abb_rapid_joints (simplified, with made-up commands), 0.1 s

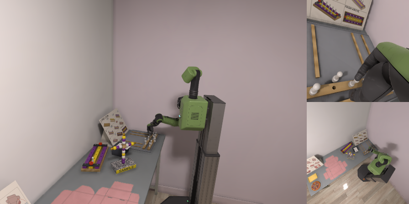R joints -17 37 137 -102 72, 340 -341 113, 0 0 -100, 57 -82 0, 10, tips 15 29 124, 15 64 125, 6 44 74, -10 41 66. Torso joints 736. Base. Camera 410 1333 895, -5 -96 -26, -100 3 6
MoveAbsJ [-17.4,37.2,136.5,-102.2,72.4], v10, fine, tool0;
g_MoveTo 9.6;
Set_thumb [14.6,29.5,124.1];
Set_index [15.5,64.5,125.4];
Set_middle [6.2,43.7,74.0];
Set_ring [-9.9,40.6,65.9];
Set_torso [736.1];
Set_base [0.0,0.0,0.0];

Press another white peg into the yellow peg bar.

MoveAbsJ [-17.5,37.3,136.6,-102.2,72.5], v100, fine, tool0;
g_MoveTo 9.8;
Set_thumb [14.3,29.5,124.1];
Set_index [15.1,63.7,125.4];
Set_middle [6.2,43.9,73.4];
Set_ring [-9.9,40.6,66.0];
Set_base [7.4,-0.1,-2.4];
